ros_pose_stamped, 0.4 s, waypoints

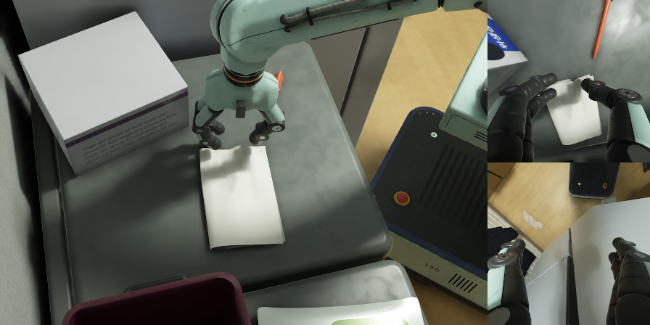R 490 -225 1154, 0 0 -100, 0 100 0, 152, tips 0 -92 177, 15 90 178, -15 90 178. L 484 622 954, 4 -3 -100, -87 -49 -2, 44, tips 0 34 176, 15 -30 178, -15 -35 178. Camera 213 1144 1810, 23 -48 -85, -86 -50 5
right_pose: {position: {x: 0.4897, y: -0.2247, z: 1.1537}, orientation: {x: 0.000, y: 1.000, z: 0.000, w: 0.001}}
right_gripper: {position: 0.1523}
right_thumb: {thumb_x: 0.0000, thumb_y: -0.0918, thumb_z: 0.1767}
right_index: {index_x: 0.0152, index_y: 0.0901, index_z: 0.1782}
right_middle: {middle_x: -0.0152, middle_y: 0.0901, middle_z: 0.1782}
left_pose: {position: {x: 0.4844, y: 0.6217, z: 0.9535}, orientation: {x: 0.862, y: -0.506, z: 0.026, w: 0.004}}
left_gripper: {position: 0.0441}
left_thumb: {thumb_x: 0.0000, thumb_y: 0.0341, thumb_z: 0.1761}
left_index: {index_x: 0.0152, index_y: -0.0304, index_z: 0.1776}
left_middle: {middle_x: -0.0152, middle_y: -0.0346, middle_z: 0.1780}

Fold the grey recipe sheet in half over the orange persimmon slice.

right_pose: {position: {x: 0.4898, y: -0.2245, z: 1.1534}, orientation: {x: 0.000, y: 1.000, z: 0.000, w: 0.000}}
left_pose: {position: {x: 0.4844, y: 0.6218, z: 0.9593}, orientation: {x: 0.862, y: -0.506, z: 0.027, w: 0.005}}
left_gripper: {position: 0.0566}
left_thumb: {thumb_x: 0.0000, thumb_y: 0.0401, thumb_z: 0.1761}
left_index: {index_x: 0.0152, index_y: -0.0394, index_z: 0.1776}
left_middle: {middle_x: -0.0152, middle_y: -0.0386, middle_z: 0.1780}
